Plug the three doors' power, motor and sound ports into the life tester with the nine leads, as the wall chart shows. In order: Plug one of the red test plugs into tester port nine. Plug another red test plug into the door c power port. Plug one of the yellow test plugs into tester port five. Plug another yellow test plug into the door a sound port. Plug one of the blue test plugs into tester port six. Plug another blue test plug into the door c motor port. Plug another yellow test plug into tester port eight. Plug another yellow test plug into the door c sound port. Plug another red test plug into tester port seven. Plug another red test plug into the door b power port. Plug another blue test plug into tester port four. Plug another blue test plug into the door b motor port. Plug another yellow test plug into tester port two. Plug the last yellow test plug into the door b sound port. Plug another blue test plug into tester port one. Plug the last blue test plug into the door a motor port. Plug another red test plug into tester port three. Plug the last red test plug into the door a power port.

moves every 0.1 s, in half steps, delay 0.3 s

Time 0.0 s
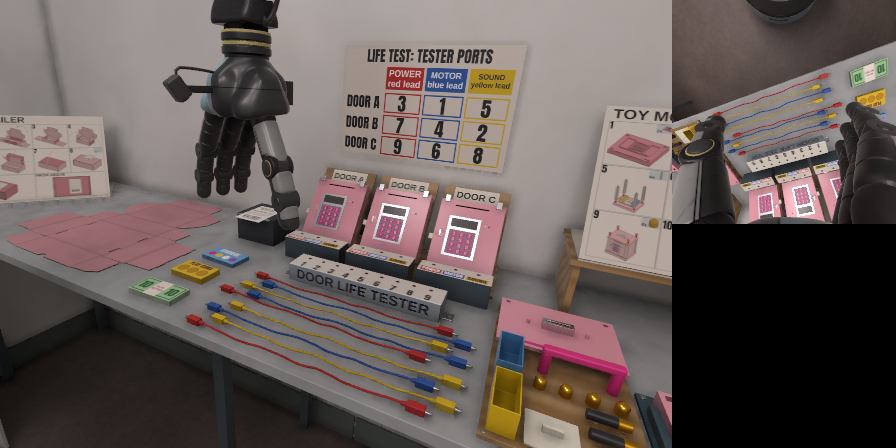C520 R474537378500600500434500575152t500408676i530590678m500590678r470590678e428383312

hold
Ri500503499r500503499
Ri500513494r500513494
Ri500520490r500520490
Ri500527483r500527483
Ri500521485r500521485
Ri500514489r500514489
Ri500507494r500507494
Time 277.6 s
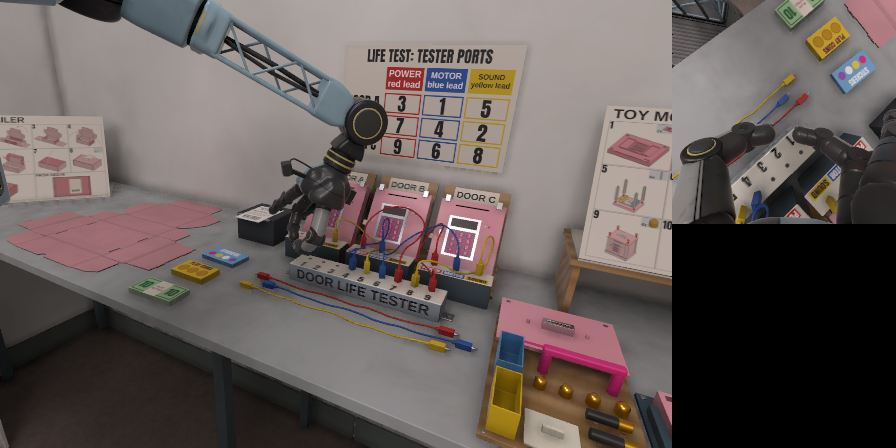C520 R481578429454589495473491596020t500477658i530625657m500521660r470624657e416463398

R454536485502534516500
R456540485502530516500e501510502
R467538490501522512500
R480528493502516506500
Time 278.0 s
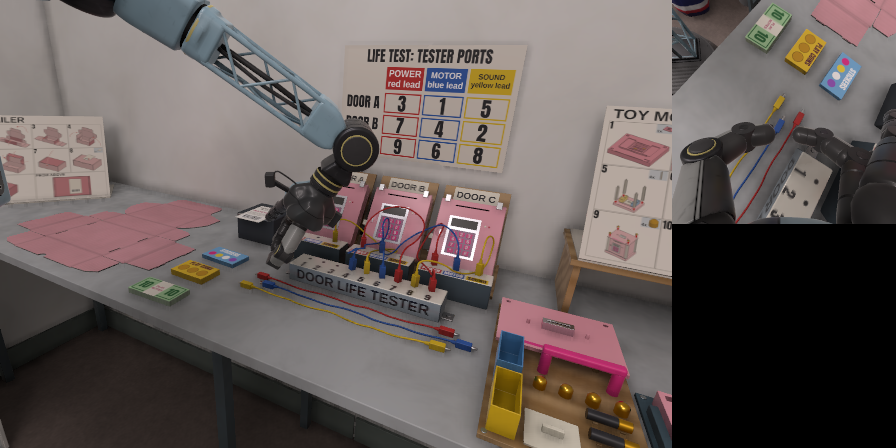C520 R470584426444582509500489599020t500477658i530625657m500521660r470624657e416462398

R491514494
R496504498501502502500
hold
hold
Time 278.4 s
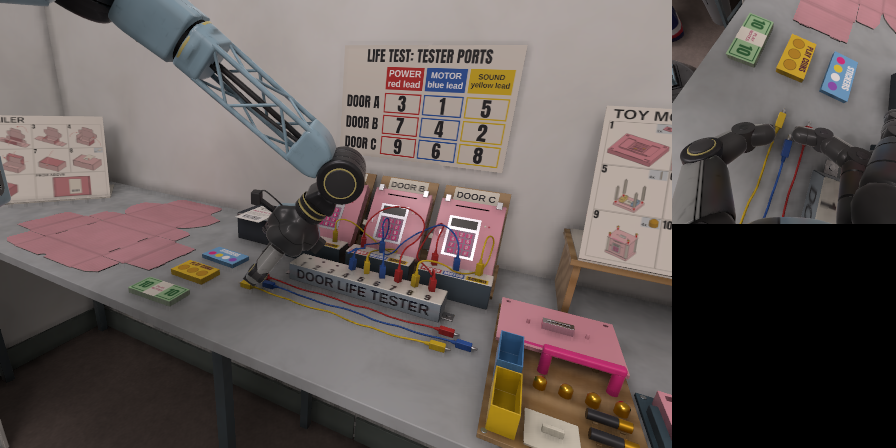C520 R464591425441578519516488598020t500477658i530625657m500520660r470624657e416464398

hold
R493512500
R485524504499500498500
R481532505
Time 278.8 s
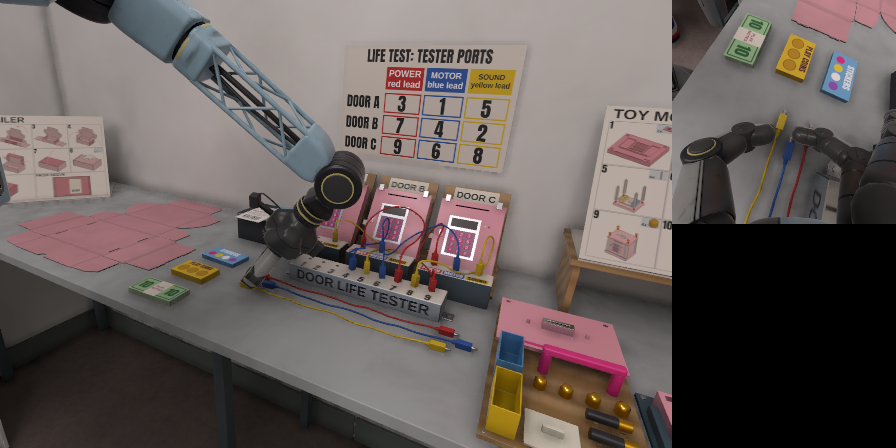C520 R464591425440578520517488598020t500477658i530625657m500520660r470624657e416464398

R484532505
R491526504
R497514502
R500506500
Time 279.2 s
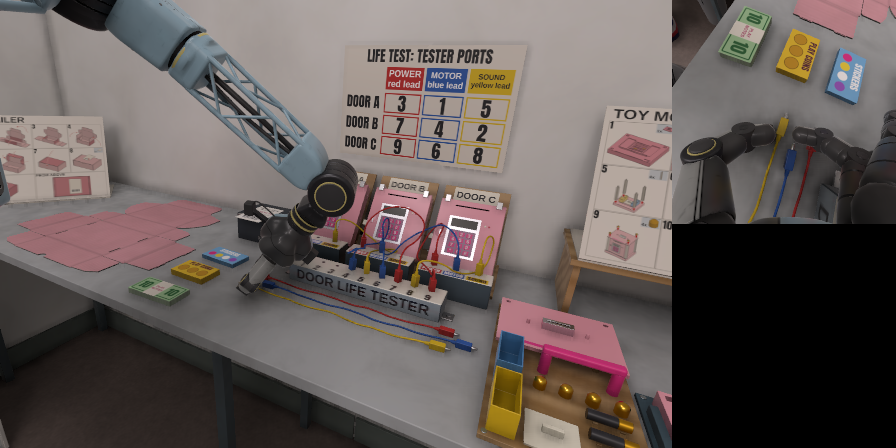C520 R460598426441578519516489598020t500477658i530625657m500520660r470624657e415467399

hold
hold
Rt500502501m500497500
R500504497501498502500t500504501m500495500
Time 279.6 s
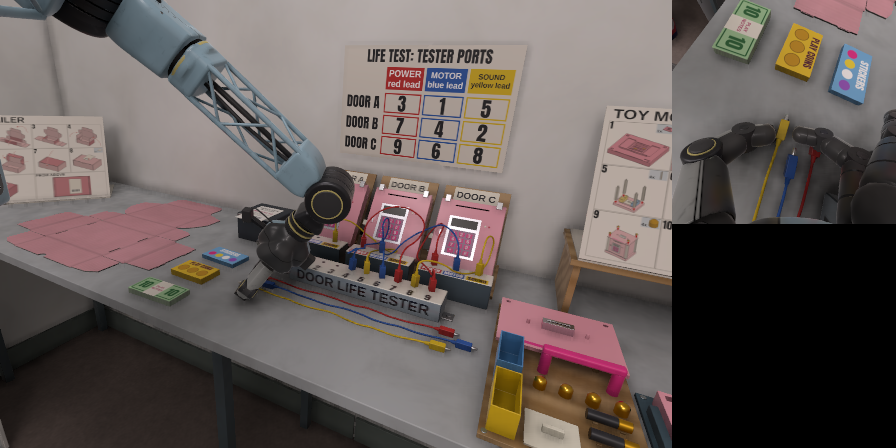C520 R460599426441578519517489598020t500478657i530625657m500520660r470624657e415468399

hold
Rt500503501m500495500
Rt500503501m500495500
Rt500499501m500499500
Rt500503498i500497503m500492495r500497503
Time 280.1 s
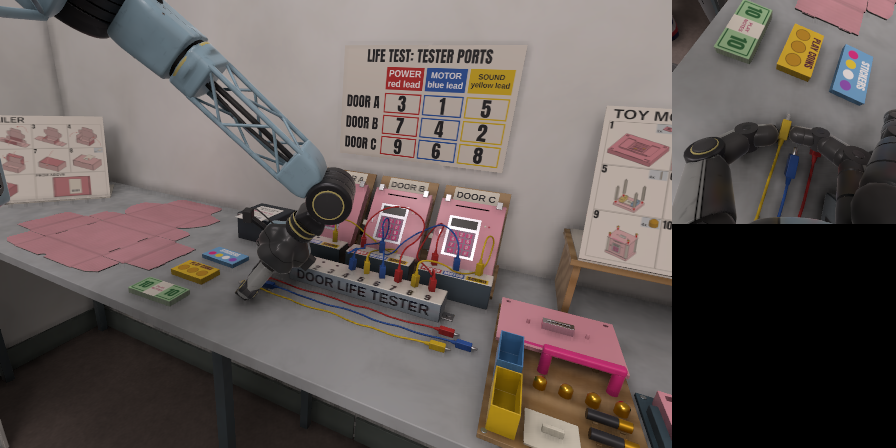C520 R460599426440578519516489598011t500481657i530625657m500516660r470624657e416469399

R498500501t500509494i500493506m500483489r500493506
R499488498t500513492i500493506m500477485r500493506e494494499
R499474496t500511494i500492506m500482489r500492506e489486498
R498466494t500510496i500492506m500485493r500492506e490478497
